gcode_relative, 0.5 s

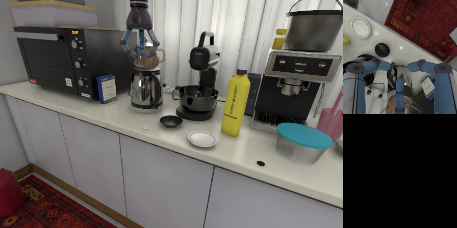R 844 150 1079, 0 0 -100, 0 100 0, 39, tips 0 -30 134, 22 13 133, -22 13 133. Camera 303 -246 1154, 82 40 -41, 45 -89 4

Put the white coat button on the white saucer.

G91 G1 X8.9 Y-7.9 Z0.4 A0.0 B0.0 C0.0 S37.0
M100 (thumb) 0.0 2.5 0.6
